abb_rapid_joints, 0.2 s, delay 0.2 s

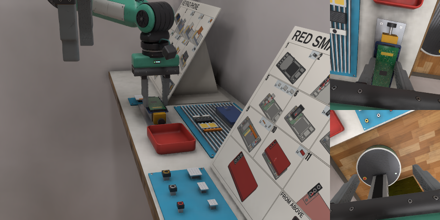R joints 50 43 -74 133 -120 100 -96, 368 -146 256, 0 0 -100, 0 -100 0, 110. L joints 23 38 -53 98 40 -84 -33, 475 229 47, 0 1 -100, -98 -19 0, 38. Torso joints 846. Camera 482 -724 356, 2 94 -33, 100 -2 0
T_ROB_R: MoveAbsJ [50.0,42.9,-74.4,133.4,-119.9,99.6,-96.2], vmax, fine, tool0;
T_ROB_R: g_MoveTo 110.0;
T_ROB_L: MoveAbsJ [22.7,37.5,-52.6,98.4,40.4,-84.3,-33.2], vmax, fine, tool0;
T_ROB_L: g_MoveTo 38.3;
Set_torso [846.4];

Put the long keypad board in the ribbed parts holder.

T_ROB_L: MoveAbsJ [23.8,37.5,-52.3,100.0,41.2,-86.6,-32.5], vmax, fine, tool0;
T_ROB_L: g_MoveTo 35.5;
